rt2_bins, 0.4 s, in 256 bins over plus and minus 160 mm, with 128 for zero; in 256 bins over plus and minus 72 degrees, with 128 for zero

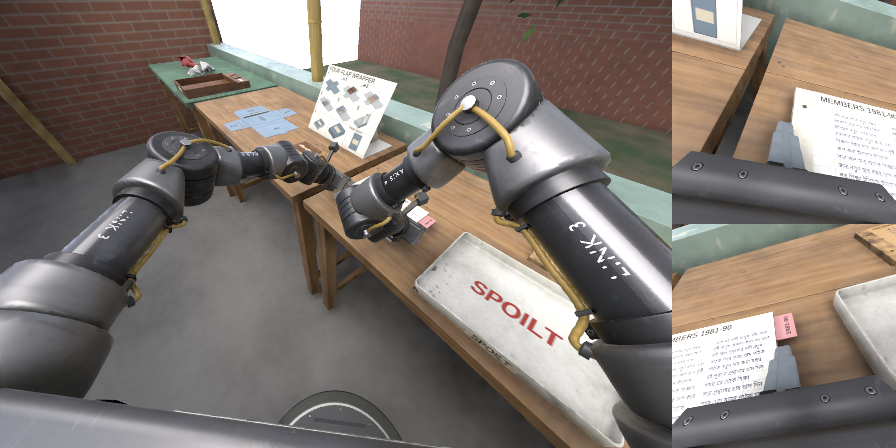R 596 -172 34, 56 -57 -60, -71 -70 0, 0. L 793 25 33, 57 -56 -60, -70 -71 0, 0. Base. Head 6 46. Camera 130 8 501, 69 7 -72, 10 -99 0

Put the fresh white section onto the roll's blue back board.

0 130 130 146 128 128 128 255 126 126 147 128 128 128 254 128 128 128 128 128
